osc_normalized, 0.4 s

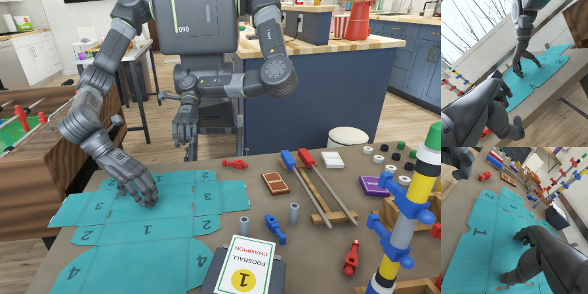R 538 -101 17, 1 0 -100, 23 97 1, 84, tips 15 -1 125, 21 95 126, 1 102 125, -12 95 122, -27 93 108. L 347 -25 51, 38 0 -93, -93 0 -38, 28, tips 16 -17 107, 16 -77 107, 6 -43 74, -10 -40 66, -21 -39 60. Base. Camera 1056 200 450, -87 -12 -48, -11 99 -5

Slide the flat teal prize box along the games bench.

[-0.236, -0.053, 0.001, 0.003, 0.001, -0.128, -0.03, 0.000, 0.156, 0.000, 0.000, -0.070, 0.008, 0.001, -0.039, -0.007, 0.000, 0.000, 0.000, 0.000, 0.000, 0.000, -0.002, 0.001, 0.001, 0.000, 0.000, 0.000, 0.42, 0.000, 0.000, 0.000, 0.000, 0.000, 0.000, 0.000, 0.000, 0.000, 0.000, 0.000, 0.000, 0.000, 0.000, 0.000, 0.000, 0.000, 0.000]
